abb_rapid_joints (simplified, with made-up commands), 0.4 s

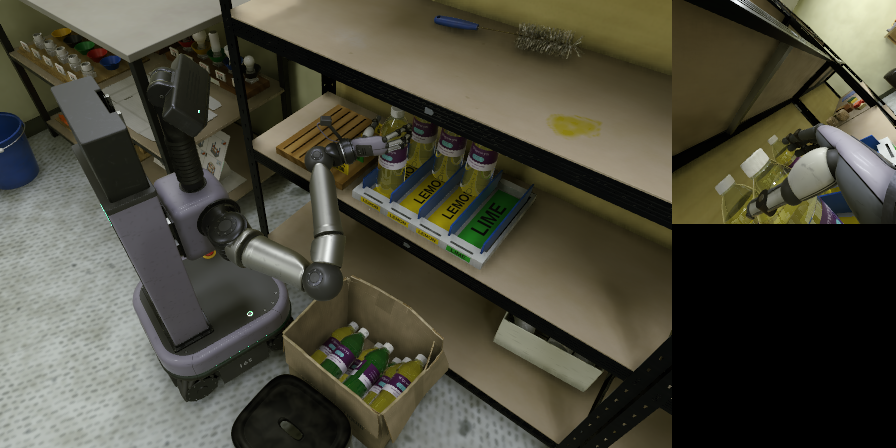R joints 103 74 111 131 17 80 -23, 499 -242 831, 95 27 15, 24 -96 15, 78, tips 13 -6 104, 18 85 105, 3 84 105, -11 85 102. Torso joints 249. Base. Camera -167 -947 1521, 39 55 -74, 82 -58 0
MoveAbsJ [103.5,74.4,110.9,131.2,16.8,80.3,-22.5], v10, fine, tool0;
g_MoveTo 78.3;
Set_thumb [12.7,-6.3,104.4];
Set_index [17.6,84.9,105.5];
Set_middle [3.3,84.2,105.4];
Set_ring [-10.9,84.9,101.8];
Set_torso [249.2];
Set_base [0.0,0.0,0.0];

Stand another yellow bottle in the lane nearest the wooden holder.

MoveAbsJ [97.5,90.0,105.1,141.8,21.8,69.2,-14.3], v300, fine, tool0;
g_MoveTo 80.0;
Set_thumb [12.8,-6.8,104.4];
Set_index [17.6,85.8,105.5];
Set_middle [3.3,85.2,105.3];
Set_ring [-10.8,85.8,101.7];
